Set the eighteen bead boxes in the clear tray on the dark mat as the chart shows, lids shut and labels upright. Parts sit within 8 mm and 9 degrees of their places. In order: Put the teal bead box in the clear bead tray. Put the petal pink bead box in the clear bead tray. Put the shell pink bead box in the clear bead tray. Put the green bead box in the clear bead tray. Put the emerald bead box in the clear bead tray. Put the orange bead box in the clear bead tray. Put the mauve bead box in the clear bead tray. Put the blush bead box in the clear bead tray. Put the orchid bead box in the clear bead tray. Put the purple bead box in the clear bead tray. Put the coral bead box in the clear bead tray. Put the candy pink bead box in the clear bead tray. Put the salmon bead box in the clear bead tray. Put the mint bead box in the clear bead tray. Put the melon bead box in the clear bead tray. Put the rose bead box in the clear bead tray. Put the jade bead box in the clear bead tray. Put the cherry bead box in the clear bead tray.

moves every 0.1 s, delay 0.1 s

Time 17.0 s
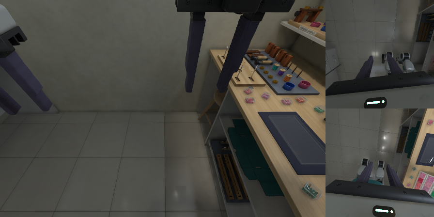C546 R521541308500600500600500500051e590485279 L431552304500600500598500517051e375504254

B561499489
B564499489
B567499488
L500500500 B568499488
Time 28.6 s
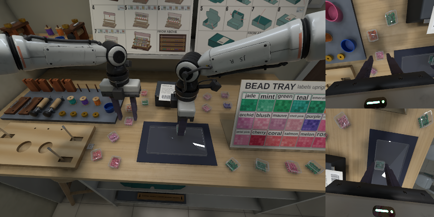C546 R518613334500600500497500400038e576511301 L464614346500600491600500498051e414524301

R500504501 L500506500
R500503500500500500510 L500503500500500500479
R500501500500500500505
hold
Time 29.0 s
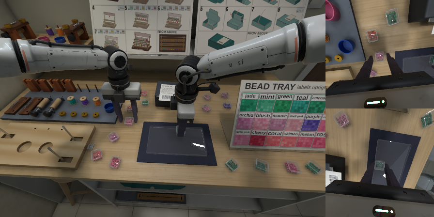C546 R518614334500600500497500400038e576512302 L464615346500600491600500498046e414525301

hold
hold
hold
L500500500500500500494
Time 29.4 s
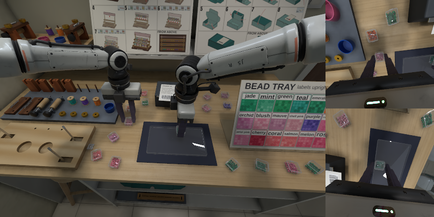C546 R518614334500600500497500400043e576512302 L464615346500600491600500498034e414525301

hold
hold
R500495501500501500500 L500493500500502500500
R501489502500503500500 L500485499500506500500
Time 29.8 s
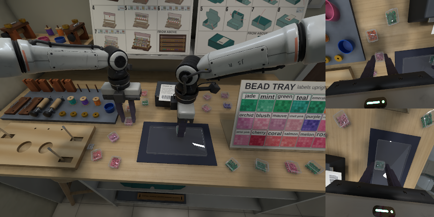C546 R518612334500600500496500400043e576511301 L464613346500600491600500496034e414524301

R506484508500509502500 L501475497500515500500
R512481516500514504508 L503469495500525500500
R520483528501519505500e516495494 L507469491500535500500e502484497
R527487537501522505500 L510475487499543501500e504486498
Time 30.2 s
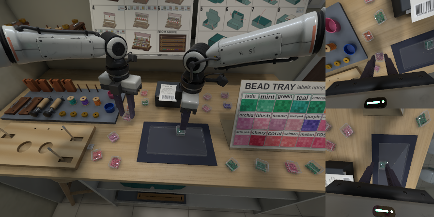C546 R524605344494600502472500404050e582509299 L466600343496600493589500454034e413518300

R531491542502523505500 L514482485499546501500e505490499
R533495544502522505500 L516488484500547500500e505493500
R533497545503521504500 L518492483500547500500e505497501
R533498545503521504500 L518495483499547500500e506499502
